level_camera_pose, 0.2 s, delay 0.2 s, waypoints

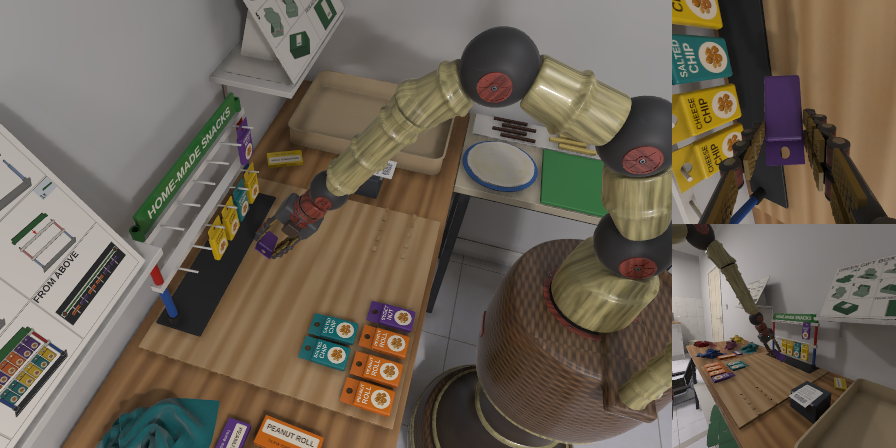R -140 942 745, -52 84 17, 78 54 -31, 45. Base. Camera 1832, 2 76 65, 100 -2 0
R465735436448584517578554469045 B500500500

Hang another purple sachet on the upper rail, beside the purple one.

R466735437442579520566560455044 B499500500
